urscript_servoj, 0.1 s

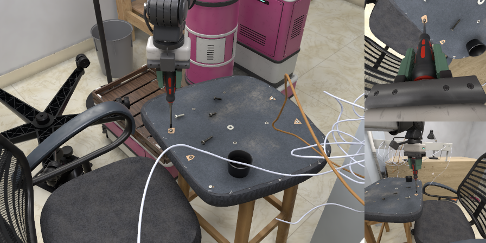R joints -37 98 113 112 0 -98 172, 547 456 836, 0 0 -100, -71 70 0, 30. Camera 1015 1031 1399, -48 -55 -69, -75 67 -1
servoj([-0.6429, 1.7020, 0.113, 0.112, -0.0008, -1.7018, 2.9935])
rq_move(173)

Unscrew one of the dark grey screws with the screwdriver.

servoj([-0.6437, 1.6967, 0.113, 0.111, -0.0008, -1.6964, 2.9930])
rq_move(255)
